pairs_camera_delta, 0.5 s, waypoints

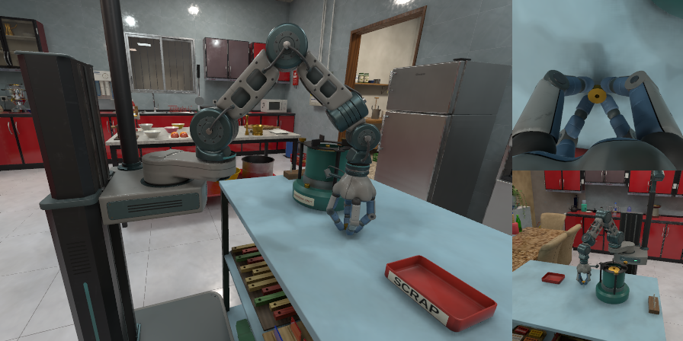R 269 160 699, -2 96 29, 98 8 -19, 21, tips 0 -21 157, 20 0 157, 0 19 157, -20 0 157. Base. Camera 374, 2 -96 -29

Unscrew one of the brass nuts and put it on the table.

position x=+0 y=+3 z=+1 grip=+10 thumb thumb_x=+0 thumb_y=-6 thumb_z=+0 index index_x=+6 index_y=+0 index_z=+0 middle middle_x=+0 middle_y=+6 middle_z=+0 ring ring_x=-6 ring_y=+0 ring_z=+0
